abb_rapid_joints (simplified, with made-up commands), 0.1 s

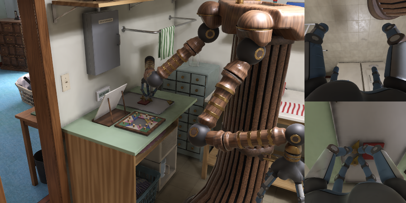R joints 13 45 86 93 -45 -95 -104, 326 -763 56, 0 0 -100, 100 4 0, 31, tips 0 -25 179, 24 0 179, 0 25 179, -25 0 179. L joints 10 38 103 130 -41 -114 -45, 80 622 137, 0 0 -100, 0 -100 0, 195, tips 0 110 179, 110 0 179, 0 -110 179, -110 0 179. Torso joints 564. Base. Camera 823 1430 959, -21 -89 -39, -97 23 1
T_ROB_R: MoveAbsJ [12.8,45.1,85.8,93.3,-44.9,-95.3,-104.2], v10, fine, tool0;
T_ROB_R: g_MoveTo 30.5;
T_ROB_R: Set_thumb [0.0,-25.1,179.0];
T_ROB_R: Set_index [24.5,0.2,178.7];
T_ROB_R: Set_middle [0.1,25.0,178.7];
T_ROB_R: Set_ring [-24.9,-0.3,178.8];
T_ROB_L: MoveAbsJ [9.9,37.7,103.0,129.5,-40.6,-113.5,-45.0], v10, fine, tool0;
T_ROB_L: g_MoveTo 195.4;
T_ROB_L: Set_thumb [0.0,109.7,178.9];
T_ROB_L: Set_index [109.8,0.0,178.8];
T_ROB_L: Set_middle [0.0,-109.8,178.8];
T_ROB_L: Set_ring [-109.8,0.0,178.8];
Set_torso [564.4];
Set_base [0.0,0.0,0.0];

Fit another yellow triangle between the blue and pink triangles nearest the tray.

T_ROB_R: MoveAbsJ [12.8,44.8,86.0,92.9,-44.6,-94.9,-104.0], v20, fine, tool0;
T_ROB_R: g_MoveTo 27.5;
T_ROB_R: Set_thumb [0.0,-22.1,179.0];
T_ROB_R: Set_index [22.2,0.2,178.8];
T_ROB_R: Set_middle [0.1,22.6,178.7];
T_ROB_R: Set_ring [-21.9,-0.3,178.8];
